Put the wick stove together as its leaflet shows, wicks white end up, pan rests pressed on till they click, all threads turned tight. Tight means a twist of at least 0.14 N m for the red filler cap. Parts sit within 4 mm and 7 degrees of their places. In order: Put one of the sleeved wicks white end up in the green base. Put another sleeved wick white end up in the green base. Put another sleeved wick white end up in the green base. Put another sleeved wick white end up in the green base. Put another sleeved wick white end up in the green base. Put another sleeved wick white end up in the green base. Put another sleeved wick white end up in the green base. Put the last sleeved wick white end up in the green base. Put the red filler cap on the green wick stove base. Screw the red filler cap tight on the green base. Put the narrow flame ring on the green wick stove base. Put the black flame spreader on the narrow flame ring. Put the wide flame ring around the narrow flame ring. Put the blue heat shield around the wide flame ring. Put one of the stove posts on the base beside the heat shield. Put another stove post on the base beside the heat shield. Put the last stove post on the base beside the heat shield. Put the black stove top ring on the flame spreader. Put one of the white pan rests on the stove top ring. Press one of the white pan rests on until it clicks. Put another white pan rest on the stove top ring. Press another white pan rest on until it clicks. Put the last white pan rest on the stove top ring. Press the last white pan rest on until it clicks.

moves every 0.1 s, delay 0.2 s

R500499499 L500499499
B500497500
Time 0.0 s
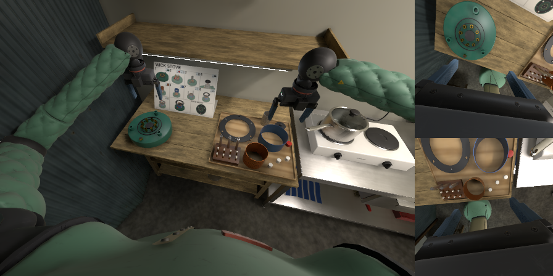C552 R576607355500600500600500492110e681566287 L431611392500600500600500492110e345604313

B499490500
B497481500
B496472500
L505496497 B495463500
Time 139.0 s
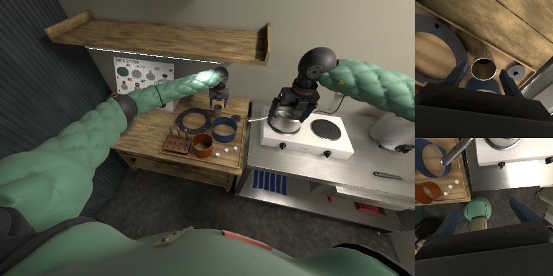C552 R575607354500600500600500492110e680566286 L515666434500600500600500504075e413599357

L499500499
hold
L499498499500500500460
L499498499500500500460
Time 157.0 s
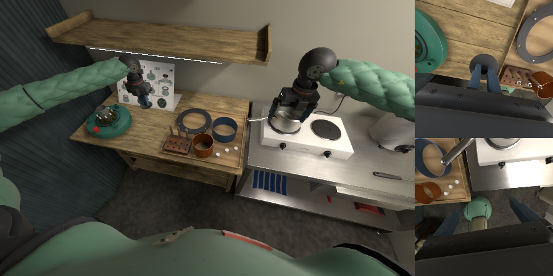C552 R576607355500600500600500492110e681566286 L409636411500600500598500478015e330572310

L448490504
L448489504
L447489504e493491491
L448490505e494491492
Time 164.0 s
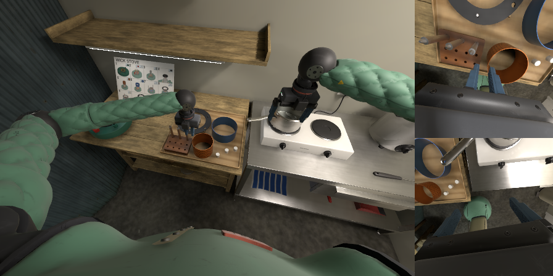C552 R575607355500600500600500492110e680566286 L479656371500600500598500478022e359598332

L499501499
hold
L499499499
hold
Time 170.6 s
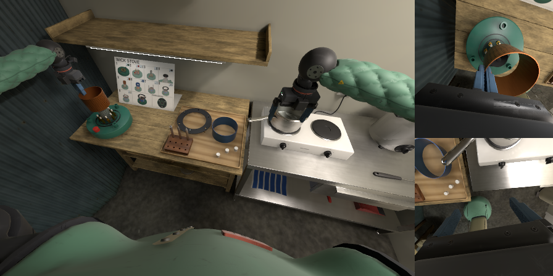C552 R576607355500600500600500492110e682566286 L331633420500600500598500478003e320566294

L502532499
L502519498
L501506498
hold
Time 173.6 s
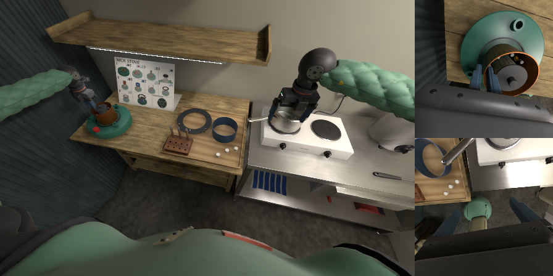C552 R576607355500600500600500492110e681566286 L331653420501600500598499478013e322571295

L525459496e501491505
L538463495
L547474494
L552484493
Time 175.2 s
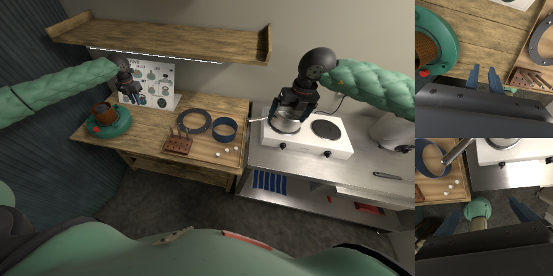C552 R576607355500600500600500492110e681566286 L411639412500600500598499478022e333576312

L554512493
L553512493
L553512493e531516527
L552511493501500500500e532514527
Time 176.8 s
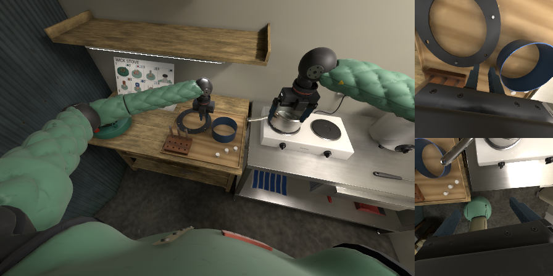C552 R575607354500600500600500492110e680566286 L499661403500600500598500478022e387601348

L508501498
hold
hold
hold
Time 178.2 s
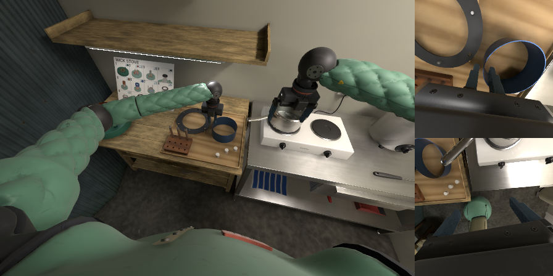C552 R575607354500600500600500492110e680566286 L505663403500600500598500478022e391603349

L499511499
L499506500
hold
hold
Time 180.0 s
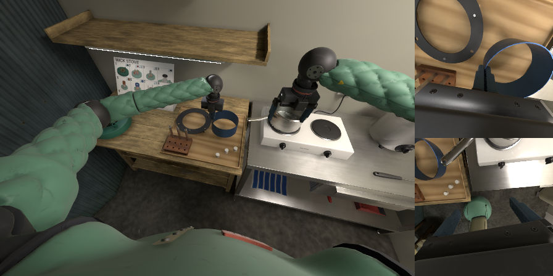C552 R575607354500600500600500492110e680566286 L505646400500600500598500478003e388595351

L468479476e471492489
L453486487
L444489497
L445490503
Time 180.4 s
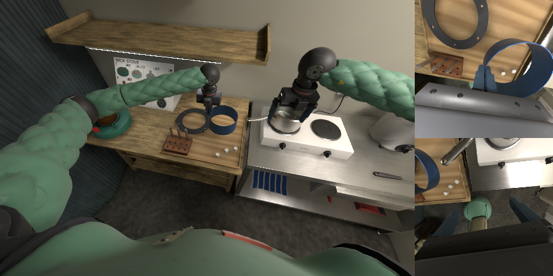C552 R575607354500600500600500492110e680566287 L492636392500600500598500478003e374591346

L444490507
L447490509e466487480
L445489510e466485479
L445489509e469487478
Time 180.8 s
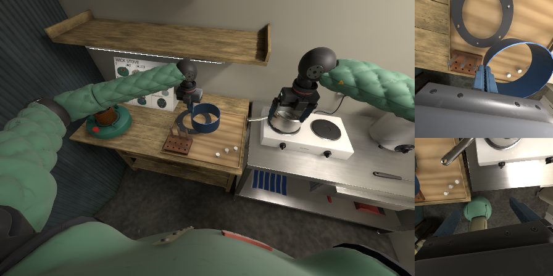C552 R575607354500600500600500492110e681566286 L470632394500600500598500478003e358585336

L446488509e472489478
L447488509e474487479
L445489510e476488479
L446489510e477487479
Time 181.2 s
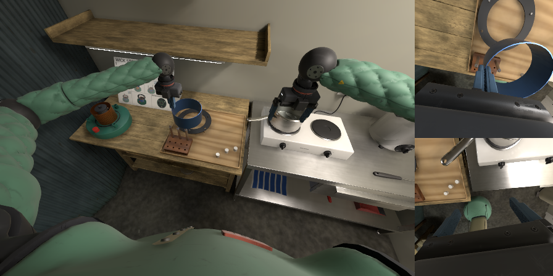C552 R575607354500600500600500492110e681566286 L447627399500600500598500478003e344579325

L447489509
L446488510
L447488510
L447488509
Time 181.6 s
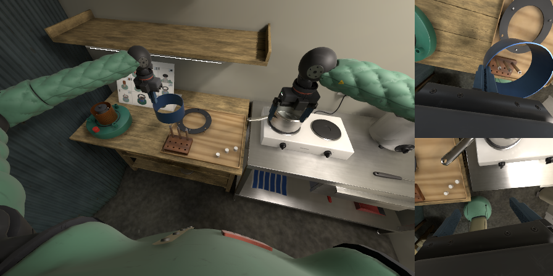C552 R575607355500600500600500492110e681566286 L426624402500600500598500478003e333573314

L446488509
L448489509e489490486
L448489509e490489487
L447488509
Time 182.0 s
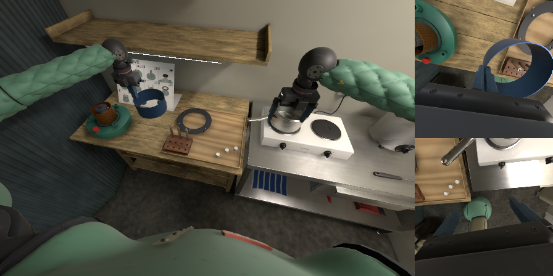C552 R576606355500600500600500492110e681566286 L403620407500600500598500478003e326568305

L448488509
L447488510
L449488509
L449488509
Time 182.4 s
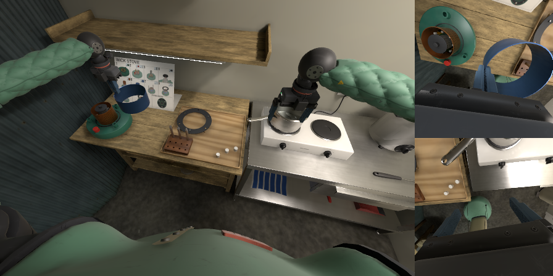C552 R576607355500600500600500492110e681566287 L377615412500600500598500478003e321564298

L448488509
L448489509e500494502
L448492509
L449498509
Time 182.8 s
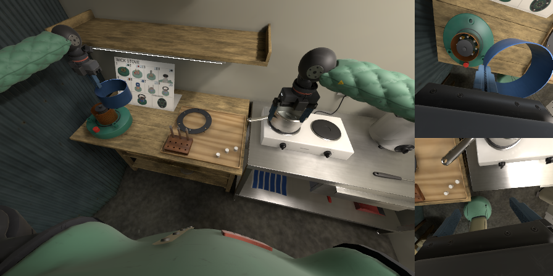C552 R576607355500600500600500492110e681566286 L354612416500600500598500478003e319561294

L452510508
L456522508
L466535506
L477545504
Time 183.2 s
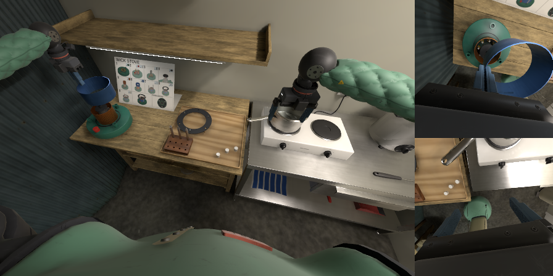C552 R576607355500600500600500492110e681566287 L333616420500600500598500478003e319561294

L489551502e508515510
L496551500
L500548499
L502543498
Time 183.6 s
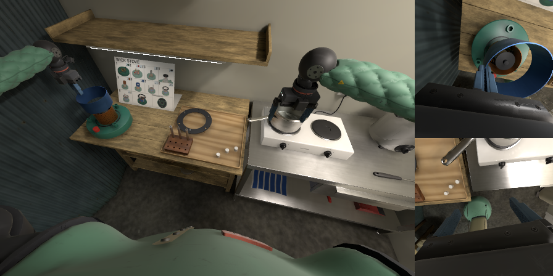C552 R576606355500600500600500492110e682566286 L326637422500600500598500478003e321566295

L502531499
L501517499
L501506498
hold
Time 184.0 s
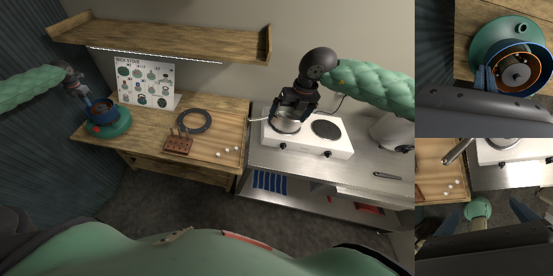C552 R576606355500600500600500492110e682566286 L326651422500600500598500478003e322571296

hold
L501497499
hold
hold
L502497499
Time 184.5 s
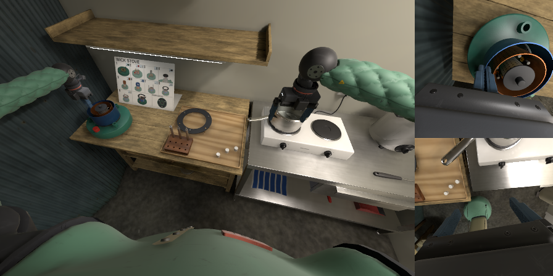C552 R576606355500600500600500492110e682566286 L326653422500600500598500478003e322572296

hold
L502496499
hold
hold
hold
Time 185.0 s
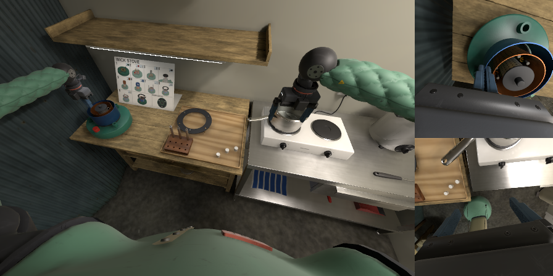C552 R576606355500600500600500492110e682566286 L326653422500600500598500478003e322572297

L501500498500500499500
L501502498500500498500
L501505498
L501506498
L501504499
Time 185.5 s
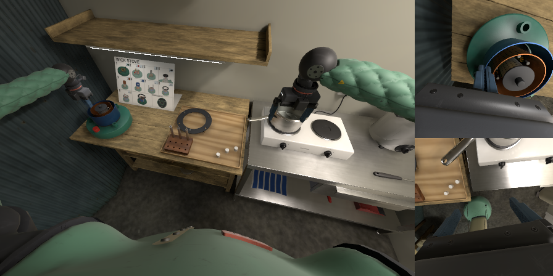C552 R576606355500600500600500492110e682566286 L326654421501600500598499478003e323572296

hold
hold
hold
L501498498500500500510
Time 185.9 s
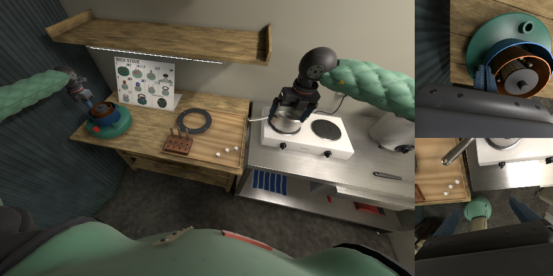C552 R576606355500600500600500492110e681566286 L326656422501600500598499478003e323573297

L501498498500500500507
hold
hold
hold
hold
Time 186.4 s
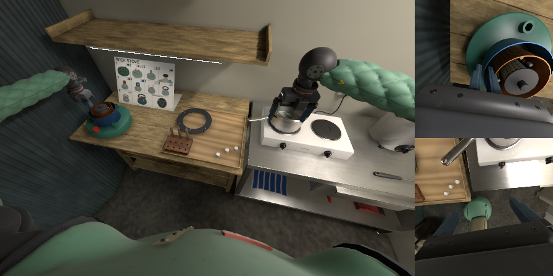C552 R576606355500600500600500492110e681566286 L326656421501600500598499478009e323573297

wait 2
L501491499
L502483499
L505469498
L509459496500500500519e499489503
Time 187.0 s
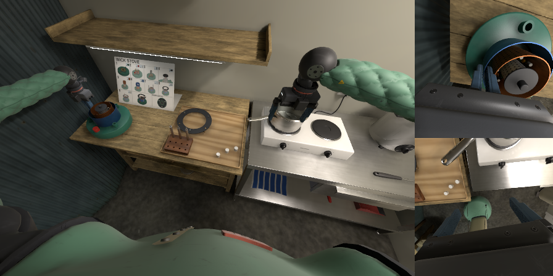C552 R576606355500600500600500492110e682566286 L326653421501600500598499478009e322572296

L518453493e498486502
L528455491
L540467488
L548479485
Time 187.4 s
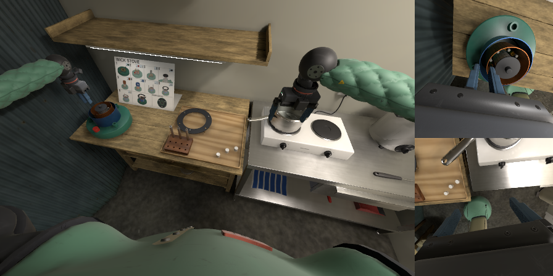C552 R576607355500600500600500492110e682566286 L334636419501600500598499478028e320566293

L551492485
L554501484
L553506484
L554508483e506507510
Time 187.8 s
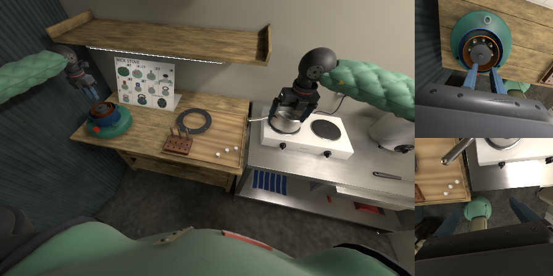C552 R576607355500600500600500492110e681566287 L352631414501600500598499478028e319566292

L554508483500500500500e507507512
L553507484e509509515
L553508484
L553508484
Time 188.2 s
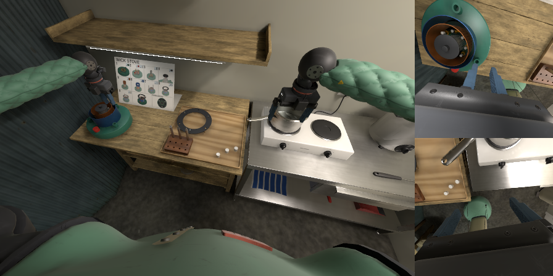C552 R576607355500600500600500492110e681566287 L375635408501600500598499478028e320568294

L552508484
L552508484500500500500
L554508484
L552507484e517514523
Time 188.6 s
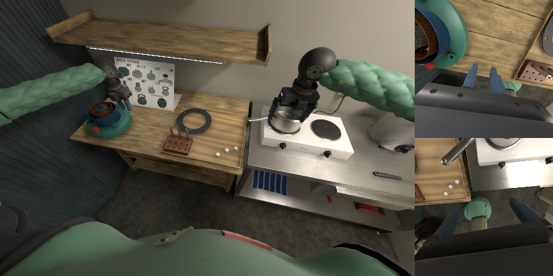C552 R576607355500600500600500492110e681566287 L397639402501600500598499478028e324573300

L552507483e519514524
L553507483e521516525
L553508484
L551508484500500500500
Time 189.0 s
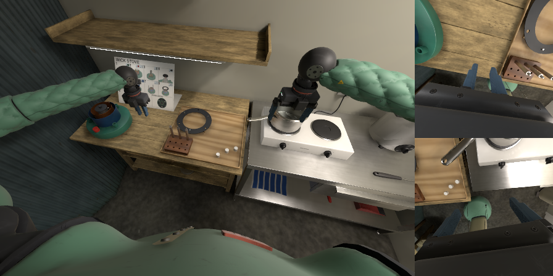C552 R576607355500600500600500492110e681566287 L423644394500600500598500478028e330578308

L550508484
L542507487
L531504490
L518501493
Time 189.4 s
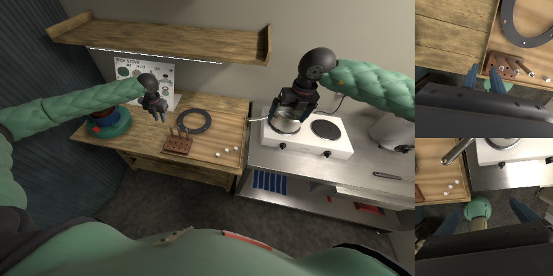C552 R575607355500600500600500492110e681566287 L441647389500600500598500478028e339586317

L508500496
hold
hold
hold
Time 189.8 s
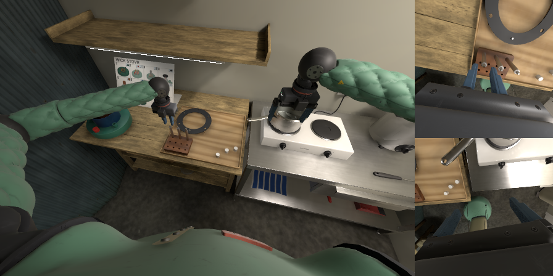C552 R575607355500600500600500492110e681566286 L449649387500600500598500478028e341588319

hold
hold
L499499499
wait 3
L500505499e505501505
L500513499
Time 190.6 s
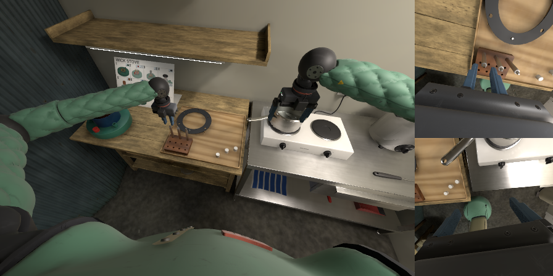C552 R575607355500600500600500492110e681566287 L448649387500600500598500478028e341588319

L500522499
L500529499
L500533498
L500532498
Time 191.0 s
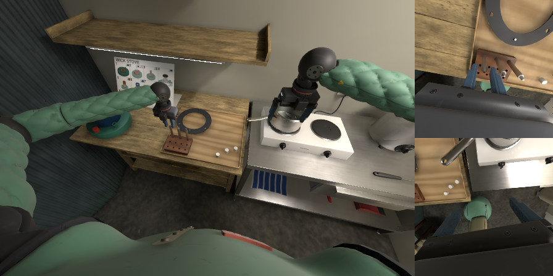C552 R575607355500600500600500492110e681566287 L448658387500600500598500478028e342591318

L500525499
L500517499
L499507499
hold
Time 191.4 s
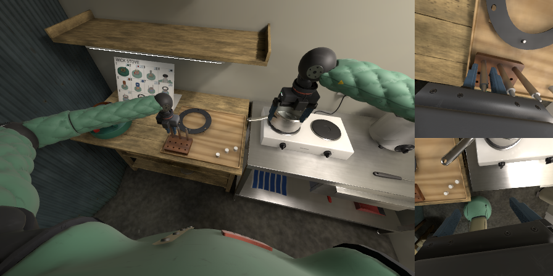C552 R575607355500600500600500492110e681566286 L449669387500600500598500478028e344595318

L500499499
L500499499500500500472
hold
hold
hold
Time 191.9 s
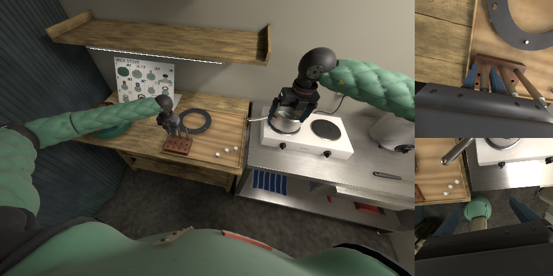C552 R575607355500600500600500492110e681566287 L448670387500600500598500478014e344596317

hold
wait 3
L500492499
L499484499
L498472499e499488506
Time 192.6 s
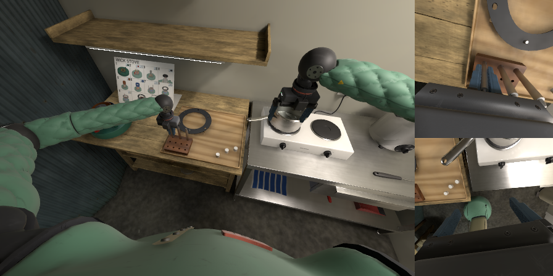C552 R575607355500600500600500492110e681566286 L449669387500600500598500478013e344595317

L495461499
L487453502
L478455503
L467461505500502500500
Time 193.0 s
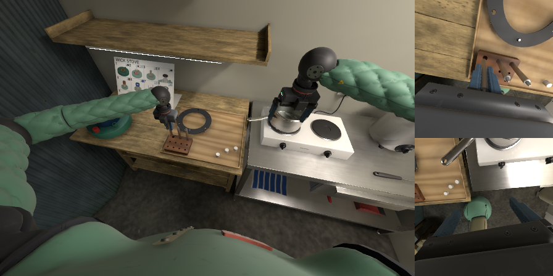C552 R575607355500600500600500492110e680566286 L444652387500600500598500478013e340588317

L458469507500504500500
L453477508500506500500
L450484508500509501500e482481482
L449488509500509501500
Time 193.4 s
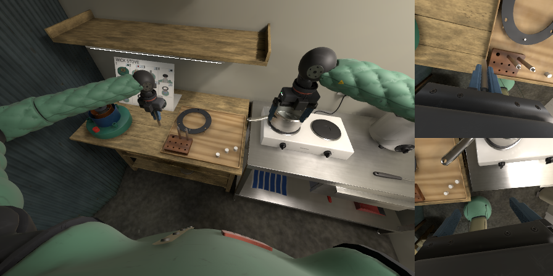C552 R575607355500600500600500492110e681566287 L426640390500600500596500471013e331579309

L448490510500507500500
L447492509500506500500
L447492509501506500500
L448492509501506501500
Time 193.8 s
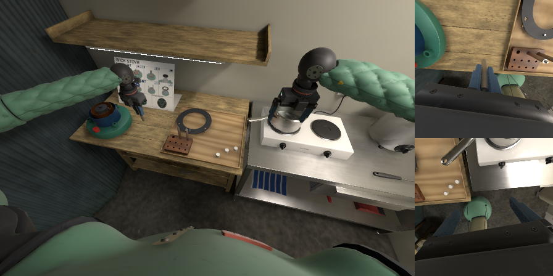C552 R576607355500600500600500492110e681566287 L407637394500600500592500462013e323572299

L448491509500506501500
L448491509500506500500e493488490
L449492508500506500500
L448491509500506501500
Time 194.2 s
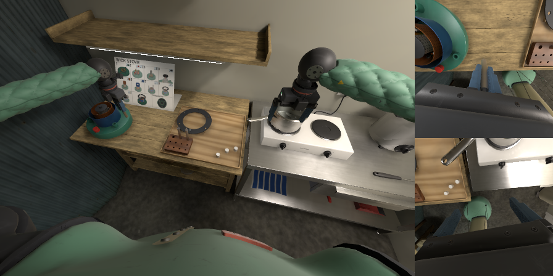C552 R576607355500600500600500492110e681566287 L384634398500600500588500453013e318566290

L448492509500506501500
L449492509501506500500
L448491509501506500500
L448492509500507501500
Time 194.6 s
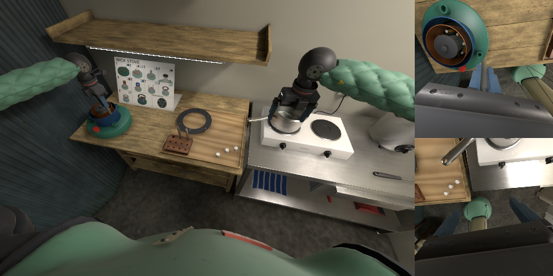C552 R576607355500600500600500492110e681566287 L361631403500600500584500445013e315562285

L448494509500507501500
L449499509500508501500
L451505508501509500500
L455517507501506500500e504505509
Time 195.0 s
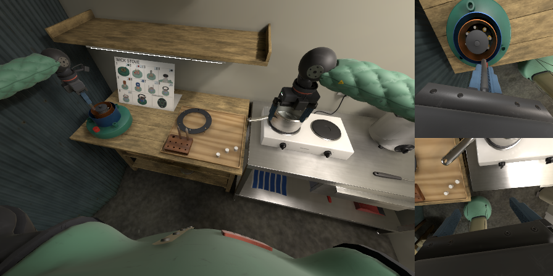C552 R576607355500600500600500492110e681566287 L336631407500600500576500435013e314561283

L462527506e506508513
L474535505
L486537502500500501500
L496529500
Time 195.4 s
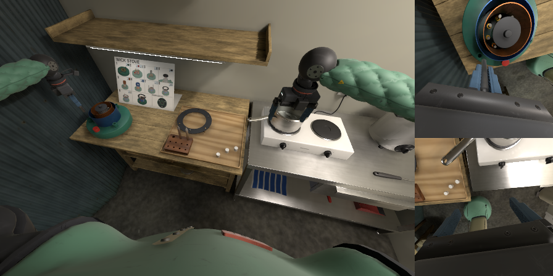C552 R576606355500600500600500492110e682566287 L321644410501600500574500432013e316563284

L500516499
L501506498
hold
hold
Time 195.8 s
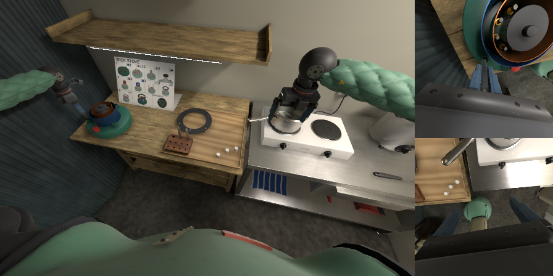C552 R576606355500600500600500492110e682566286 L320651410500600500574500432013e316566286

hold
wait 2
L502497499
hold
hold
